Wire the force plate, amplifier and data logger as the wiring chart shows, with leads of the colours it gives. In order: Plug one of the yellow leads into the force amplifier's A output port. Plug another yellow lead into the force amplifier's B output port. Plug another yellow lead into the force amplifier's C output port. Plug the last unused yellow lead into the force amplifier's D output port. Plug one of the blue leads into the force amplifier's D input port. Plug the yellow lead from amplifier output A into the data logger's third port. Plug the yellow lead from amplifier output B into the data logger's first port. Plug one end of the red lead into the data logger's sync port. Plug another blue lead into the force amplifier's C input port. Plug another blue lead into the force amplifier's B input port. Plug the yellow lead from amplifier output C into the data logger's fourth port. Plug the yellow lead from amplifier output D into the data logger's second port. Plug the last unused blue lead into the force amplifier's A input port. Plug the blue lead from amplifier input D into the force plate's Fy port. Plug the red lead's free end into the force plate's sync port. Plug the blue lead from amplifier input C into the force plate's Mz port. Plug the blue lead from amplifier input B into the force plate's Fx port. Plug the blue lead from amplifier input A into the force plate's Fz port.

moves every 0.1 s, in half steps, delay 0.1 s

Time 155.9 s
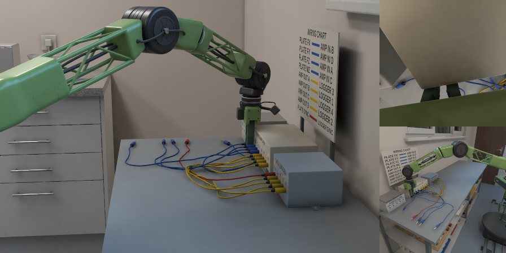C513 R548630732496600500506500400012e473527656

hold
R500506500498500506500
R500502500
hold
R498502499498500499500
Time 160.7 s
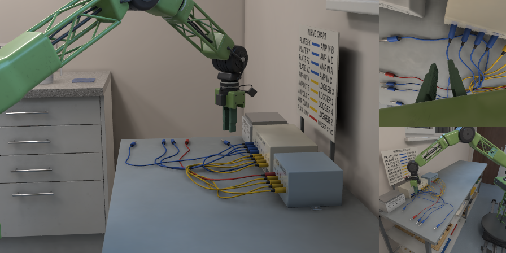C513 R531618737500600500552500414024e460498664

R503504499 B536551514
B535548514
B532543512
B527535510
B520525508
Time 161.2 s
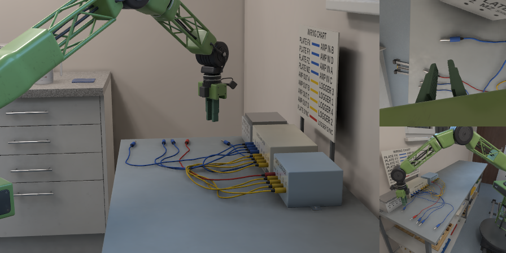C513 R519618778500600500556500417023e452498702

B511514505
hold
hold
hold
hold
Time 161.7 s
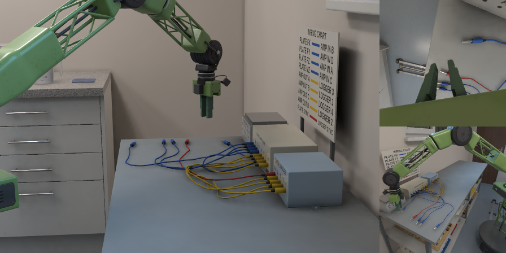C513 R515618789500600500557500418023e450498712

hold
hold
R509504489500480500500
R519508477500458500500
R525512471500448500500
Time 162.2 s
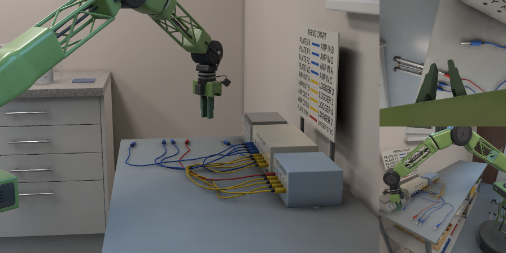C513 R516618788500600500565500424023e450498712

R524512473500446500500
R525512471500446500500
R527512469500446500500
R524512470500446500500
R523512472500446500500
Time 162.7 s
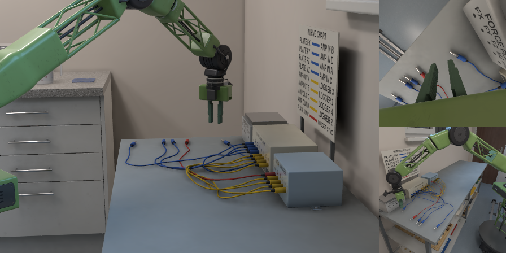C513 R523621780500600500594500465023e455499708

R525514471500446500500
R525516471500446500500
R523518475500446500500
R521520475500446500500
R521522475500448500500
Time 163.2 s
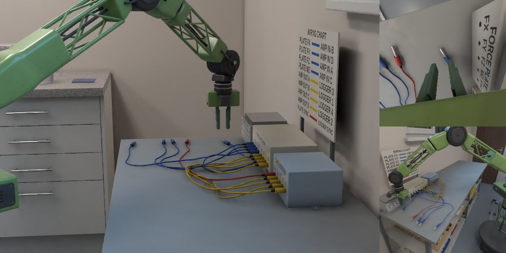C513 R529625773500600500599500515023e460500704

R519520477500454500500
R510512488500472500500
R502504497
hold
hold
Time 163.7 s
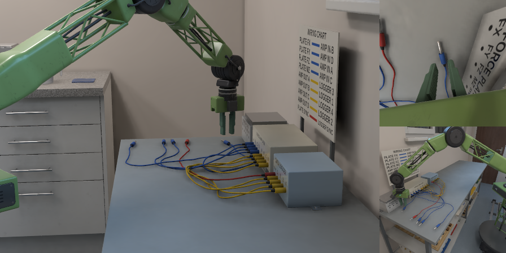C513 R532629769499600500591501541023e463502702

hold
hold
R501500498
hold
R501500498
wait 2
R499518502
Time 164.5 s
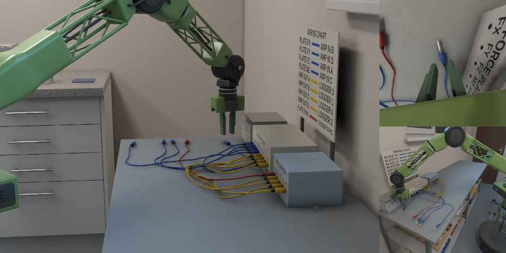C513 R533629769499600500591500540023e463502702

R499534502500502500500
R499540502
R500532500
R500526500
R500524500
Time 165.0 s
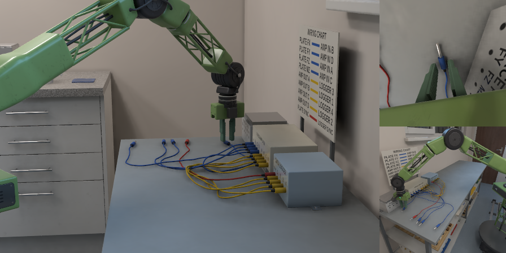C513 R533636769499600500592500540023e465506704

hold
R500502500
R500500500501500498476
hold
hold
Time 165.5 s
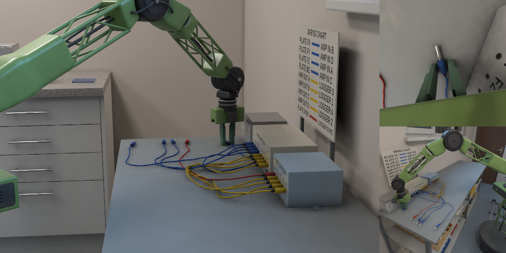C513 R533639769500600500592500540023e465508704

hold
hold
hold
hold
hold
R500480500500504500500
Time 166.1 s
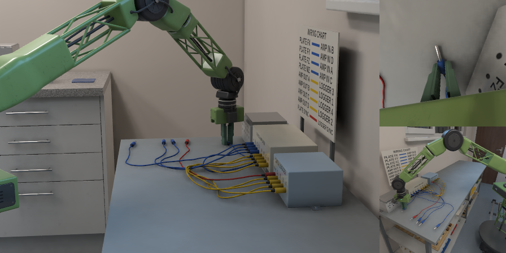C513 R533639769500600500592500540012e465507704

R500462500500510500500
R500452500500526500500
R500458500499544502500
R499460502499556502500
R499458502500558500500
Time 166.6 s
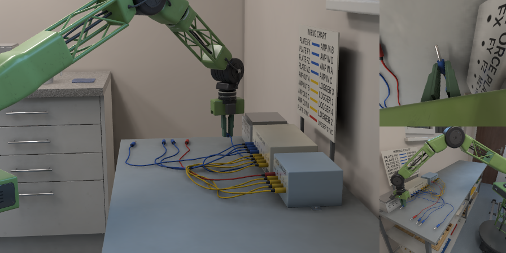C513 R533630769500600500598500522012e463503703

R501460503500556500500
R499460502500556500500
R497458505500556500500
R496458510500556500500
R495464516499556502500
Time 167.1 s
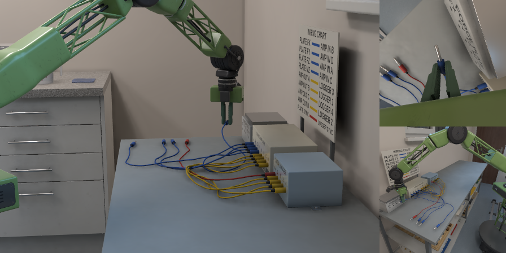C513 R532619770500600500595500469012e461497701

R494470520499556502500
R492486528500556500500
R491504532500556500500
R495522530500556500500
R502532523500556500500
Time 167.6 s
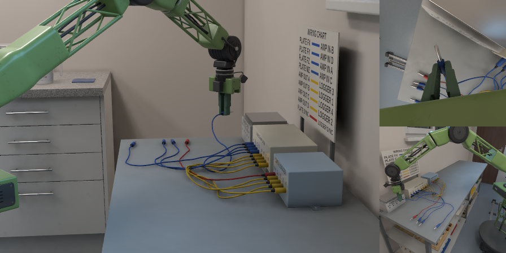C513 R530614776500600500567500426012e458497703

R506536516500556500500
R510540511500556500500
R513540506501556498500
R515538502501552498500
R513540501500534500500
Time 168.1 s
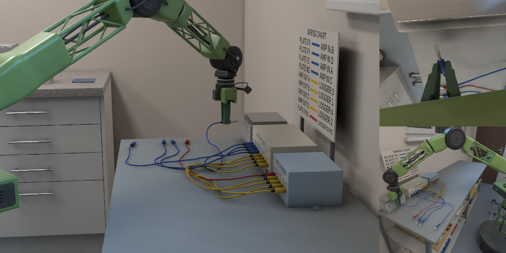C513 R532623780500600500521500402012e461505707

R513540501
R509524501
hold
R500500500
hold
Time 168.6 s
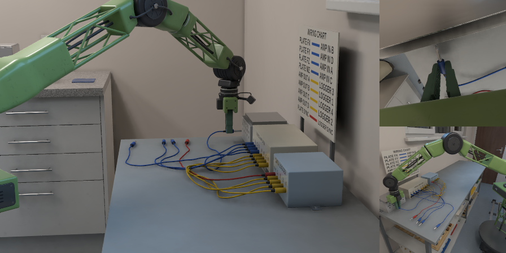C513 R535631780500600500506500400012e463512709

hold
hold
R509498501
R518498502
R528500501
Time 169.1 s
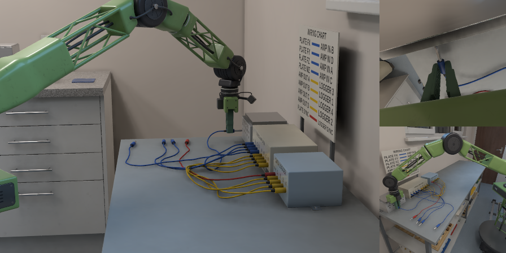C513 R536630780500600500506500400012e464512709

R535500501
R544500502
R546502503
R538500503
R525500502
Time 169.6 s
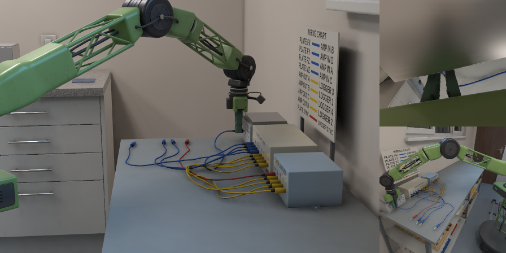C513 R544630781499600499506499400013e468520708

R506500502
R499500502
R497500501
hold
hold
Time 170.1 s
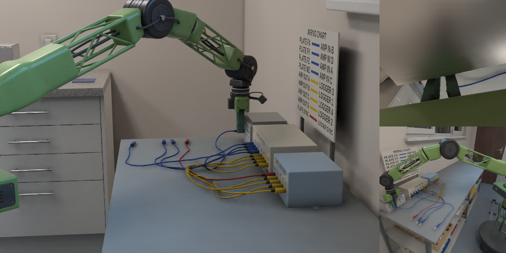C513 R545631781500600500506500400012e469520708

R499500497500502500511
hold
hold
hold
hold
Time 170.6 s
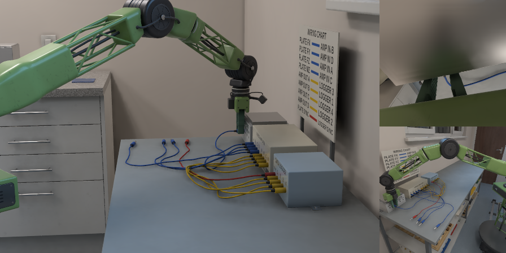C513 R545631781500600500505500400024e469520708

hold
R493480500500496500500
R484460499500490500500
R466450497501472498500
R448462496500456500500
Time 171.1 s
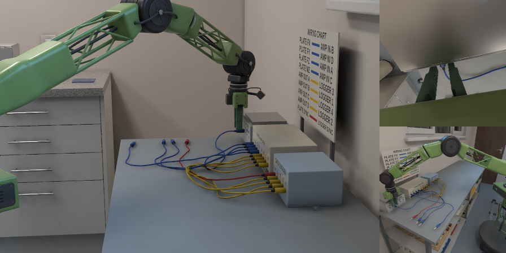C513 R542625781500600500511500401024e467516707

R435474494498448499500
R432484492498446499500
R430490491500446500500
R430496491499446502500
R430500491499446502500
